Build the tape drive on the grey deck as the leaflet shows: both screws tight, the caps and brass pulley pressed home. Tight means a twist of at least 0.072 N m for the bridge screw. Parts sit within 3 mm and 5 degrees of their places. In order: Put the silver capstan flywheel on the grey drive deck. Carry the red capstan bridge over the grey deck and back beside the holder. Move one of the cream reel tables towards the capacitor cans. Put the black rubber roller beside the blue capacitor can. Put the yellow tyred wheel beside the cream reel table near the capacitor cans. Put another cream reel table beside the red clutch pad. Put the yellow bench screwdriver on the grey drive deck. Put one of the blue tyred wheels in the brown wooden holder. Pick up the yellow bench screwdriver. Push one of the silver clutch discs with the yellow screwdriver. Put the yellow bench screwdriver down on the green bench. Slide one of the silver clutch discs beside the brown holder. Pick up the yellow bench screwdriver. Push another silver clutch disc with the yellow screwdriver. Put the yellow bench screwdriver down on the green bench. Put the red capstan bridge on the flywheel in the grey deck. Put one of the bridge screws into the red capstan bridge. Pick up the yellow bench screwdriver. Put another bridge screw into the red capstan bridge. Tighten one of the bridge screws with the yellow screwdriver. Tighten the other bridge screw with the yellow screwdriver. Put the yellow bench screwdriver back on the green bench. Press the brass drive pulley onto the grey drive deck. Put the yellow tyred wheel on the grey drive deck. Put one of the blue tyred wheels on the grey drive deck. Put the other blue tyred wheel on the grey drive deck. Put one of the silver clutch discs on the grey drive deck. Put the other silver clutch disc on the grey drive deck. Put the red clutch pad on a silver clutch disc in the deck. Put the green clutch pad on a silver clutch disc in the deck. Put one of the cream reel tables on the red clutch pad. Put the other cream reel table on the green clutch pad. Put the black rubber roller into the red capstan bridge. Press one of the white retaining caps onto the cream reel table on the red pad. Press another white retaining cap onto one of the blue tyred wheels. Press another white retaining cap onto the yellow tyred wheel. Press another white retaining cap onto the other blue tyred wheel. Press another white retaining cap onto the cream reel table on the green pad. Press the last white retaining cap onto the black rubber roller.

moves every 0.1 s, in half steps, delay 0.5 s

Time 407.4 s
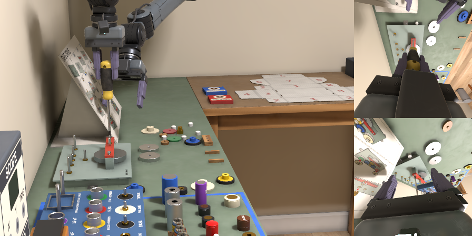C515 R460603646488584447597499478090e507526749 L453577620500600499600500502032e490468569

L500500500500384500500
L500500500500392500500
L500500500500434500500
L500500500500478500500
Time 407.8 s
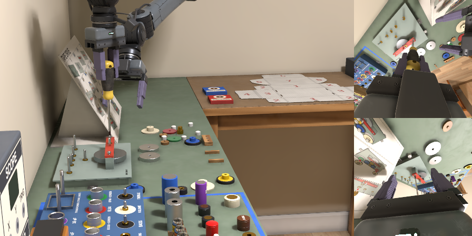C515 R460603646488584447597499478090e507526749 L454577620501600500553500585032e492471569

hold
hold
L500502500500504500500
L500506500500512500500
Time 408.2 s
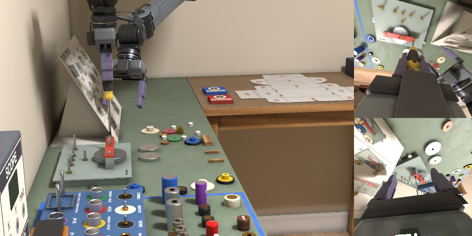C515 R460603646488584447597499478090e507526749 L454577620501600500480500598032e493472569

L500510500498550501500
L500512500498590501500e486494503
L501510497500608500500e486490503
L501510497500614500500e490494502
